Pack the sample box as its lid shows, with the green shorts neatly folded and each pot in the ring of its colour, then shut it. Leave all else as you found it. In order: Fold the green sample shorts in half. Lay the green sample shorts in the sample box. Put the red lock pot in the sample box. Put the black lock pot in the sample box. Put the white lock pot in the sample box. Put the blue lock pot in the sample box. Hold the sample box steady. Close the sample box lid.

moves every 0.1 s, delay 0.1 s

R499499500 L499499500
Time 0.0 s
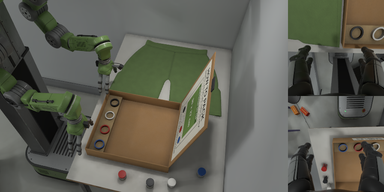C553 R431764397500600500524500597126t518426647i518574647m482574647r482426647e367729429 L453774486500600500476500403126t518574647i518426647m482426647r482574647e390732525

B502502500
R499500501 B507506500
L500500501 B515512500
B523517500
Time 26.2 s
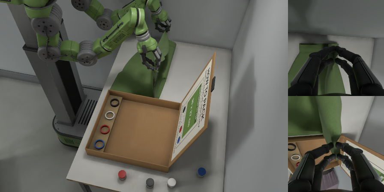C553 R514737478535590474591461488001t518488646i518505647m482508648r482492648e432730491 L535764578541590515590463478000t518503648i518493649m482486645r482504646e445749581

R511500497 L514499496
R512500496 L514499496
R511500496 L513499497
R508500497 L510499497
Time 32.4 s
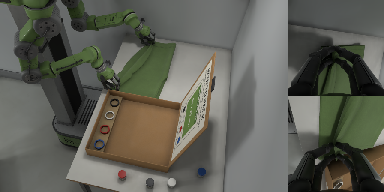C553 R461795489541590484590457489001t518488646i518505647m482508648r482492648e361749480 L514794583554583511583449479000t518503648i518493649m482486645r482504646e406758588

R499500500
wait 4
L500499500t500484492
R500499500t500507497i500488493m500485492r500515492 Lt500492495i500515491m500512496r500490494
R500498500t500497499i500504498m500501497r500498497 L500498500t500508498i500498496m500501499r500506498
R500498500500500501500t500490501i500516500m500513499r500487499 Lt500515499i500487498m500493501r500517500
R500498500t500489501i500517500m500515499r500485499 L499498501500500501500t500518500i500485500m500491502r500518501
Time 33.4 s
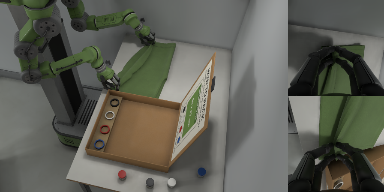C553 R461795489541590484590457489001t518488646i518506647m482509648r482492647e361749479 L514794583554583511583449479000t518503647i518492648m482486645r482505646e406758588

R501497500i500514500m500513500r500486500 L499497501m500491501r500515501
R501497500500500501500i500506500m500506500r500494500 L500497500500500501500m500496500r500506500
R501497500 L499498500501500501500m500499500r500501500
R500497500501500501500 L499498500501500501500i500499500
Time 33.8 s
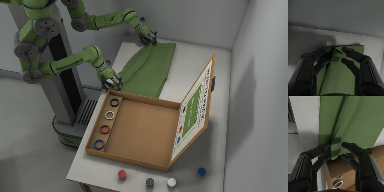C553 R461794489540590485590458489028t518478647i518522646m482522646r482477646e362749480 L514793583553584511584450479027t518522647i518479647m482478647r482523647e406758588

R500498500 L499498500500500501500
R500499500500500501500 L500498500
R500499500 L500499500500500501500
hold
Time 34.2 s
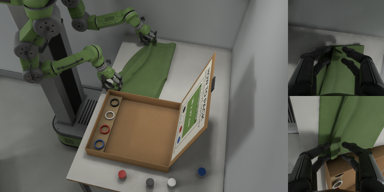C553 R461793489538591485591460488030t518477647i518523646m482523646r482477646e363749481 L513792583552585512585451479029t518523647i518478647m482477647r482523647e407758588

R500499500
hold
L499499500
hold
R500500500500500501500 L500500500500500501500
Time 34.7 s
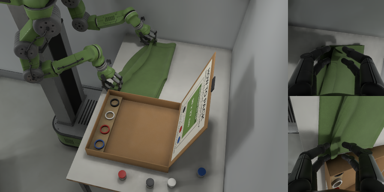C553 R461793489538591485591460488030t518477647i518523646m482523646r482477646e363749481 L513792583551585512585452479029t518523647i518478647m482477647r482523647e408758588

R500500501501500503500 L500501499500500503500
R501501501501500504500 L500501499500500505500
R501501501501500505500 L500501499500501506500
R500501500501500506500 L500501499500501506500
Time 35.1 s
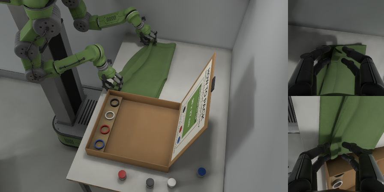C553 R461793489534593486593464488030t518477647i518523646m482523646r482477646e365750482 L513793583547588512587456479029t518523647i518478647m482477647r482523647e410758587

R500501500501500506500 L500501499500500506500
R500502501501500506500 L499501500500500507500
R500501501502500507500 L499501499500501508500
R500500501502500508500 L499501499500501509500
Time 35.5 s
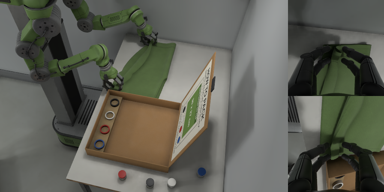C553 R461794489526596488595472488030t518477647i518523646m482523646r482477646e371751484 L513793582539591512591464478029t518523647i518478647m482477647r482523647e415758586

R500501501502501509500 L498501499499501510500
R497501502502500509500 L496500499500501510500
R495501502502500508500 L494500500500500510500
R491501503502500507500 L491500501500500509500
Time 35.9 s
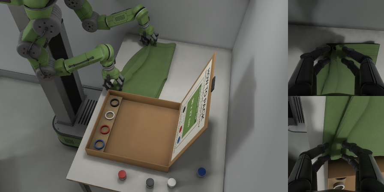C553 R460794490514599491598485487030t518477647i518523646m482523646r482477646e378752487 L512794582526596511594477476029t518523647i518478647m482477647r482523647e423757585

R488500504502500507500 L488499501501500509500
R486500504502500508500 L486499501501500509500
R486500503501500508500 L486499501500500508500
R487500504501500505500m500499500 L486500502500500506500
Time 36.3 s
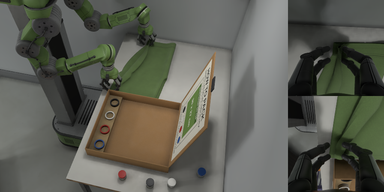C553 R456795491503600494599497486030t518477647i518523646m482523646r482477646e380750487 L507794582512598512597491476029t518523647i518478647m482477647r482523647e426755585

R488499504501500503500 L487500502499501503500
R489499503 L488499501499501502500
R490499503500500501500 L488498501500500502500
R490499503500500502500 L489498501
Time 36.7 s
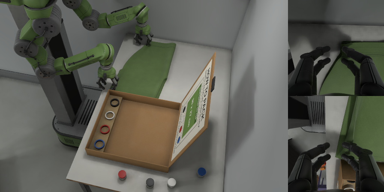C553 R450794493497600495599502486030t518477647i518523646m482522646r482477646e378749487 L500794583506599511597497476029t518523647i518478647m482477647r482523647e424754585

R491498502 L490499500499500501500
R493498502 L492498500499500502500
R493499502501500501500 L492498501
R494499502 L493499501500500501500
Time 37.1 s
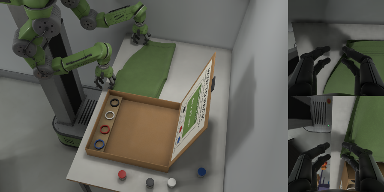C553 R446794494495600495599504486030t518477647i518523646m482522646r482477646e375748486 L496793583504599511597499476029t518523647i518478647m482477647r482523647e421753585

R494498502500500501500 L493499501
R495498502 L494498501500500501500
R496499501 L495498500
R497500500
